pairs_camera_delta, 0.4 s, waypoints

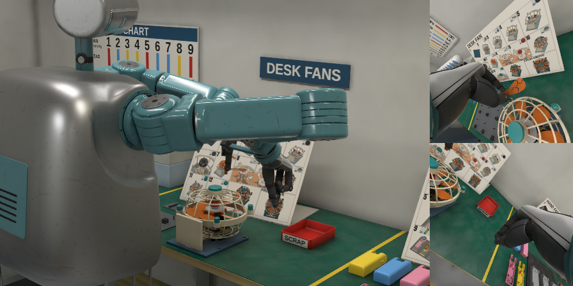R 147 138 1520, -1 97 23, 67 -17 72, 0, tips 11 40 125, 17 49 125, 7 43 74. L 37 63 1799, -2 97 23, -2 23 -97, 0, tips 16 -37 124, 16 -58 125, 6 -45 63. Base. Camera 1478, 1 -97 -23

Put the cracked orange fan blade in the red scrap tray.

R: position x=+0 y=+0 z=+0 rotation rx=+0.0 ry=-0.2 rz=+0.1 thumb thumb_x=+5 thumb_y=+2 thumb_z=-1 index index_x=+0 index_y=+1 index_z=+0 middle middle_x=+0 middle_y=+0 middle_z=-1 | L: position x=+43 y=-14 z=-17 rotation rx=+0.3 ry=+10.4 rz=+1.9 thumb thumb_x=+1 thumb_y=-10 thumb_z=-3 index index_x=+2 index_y=+12 index_z=-4 middle middle_x=+0 middle_y=+0 middle_z=+0 | base forward=+0 left=+0 turn_left=+0.0
